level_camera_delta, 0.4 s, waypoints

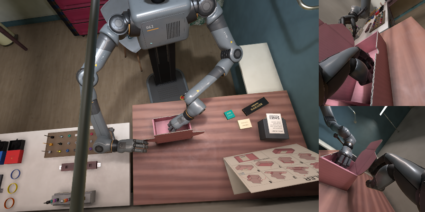R -179 936 117, 70 71 -4, 71 -71 -6, 26, tips 16 26 124, 25 68 125, 6 68 125, -15 69 121. L -6 1036 248, -14 99 -8, 85 16 51, 24, tips 16 -28 123, 25 -68 124, 6 -67 124, -14 -68 121. Base. Camera 1858, -9 94 34, 100 10 0

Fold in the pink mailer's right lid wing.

R499501498500500500499t500500500i500500499r500500500 L500507501500500500505t502506502i500500500m500500500r500500500 B500500500
